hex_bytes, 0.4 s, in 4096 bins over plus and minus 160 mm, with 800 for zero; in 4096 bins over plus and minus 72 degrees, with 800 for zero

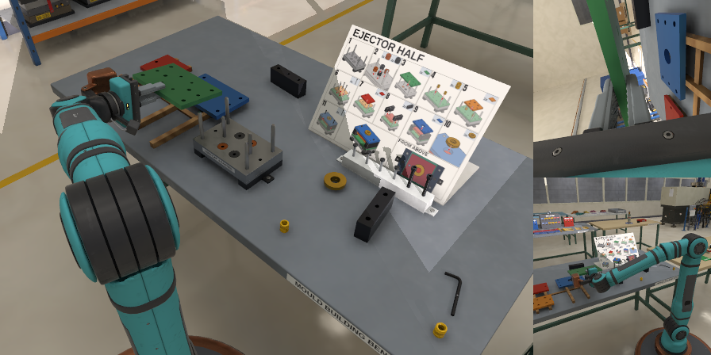R -263 624 967, 68 14 72, -10 99 -10, 12. Base. Camera 793, 0 69 72, 100 -1 0

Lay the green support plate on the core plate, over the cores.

C907D18C486B808805FDF800800800
